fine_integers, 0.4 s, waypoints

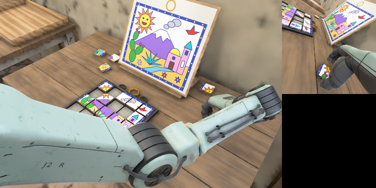R 298 -616 44, 0 0 -100, 99 -11 0, 76, tips 20 8 149, 31 103 150, 8 104 150, -13 48 80. Base. Camera -101 -194 674, 69 -25 -68, -34 -94 0
29792,-61573,4373,-23393,-20941,-2,7601,1950,838,14852,3079,10311,14978,786,10387,15010,-1326,4835,7961,0,0,0

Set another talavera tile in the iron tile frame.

29791,-61661,1787,-23399,-20937,-1,5013,1961,2286,14854,3077,8926,14979,783,9062,15015,-1325,4851,7932,-1,1,2
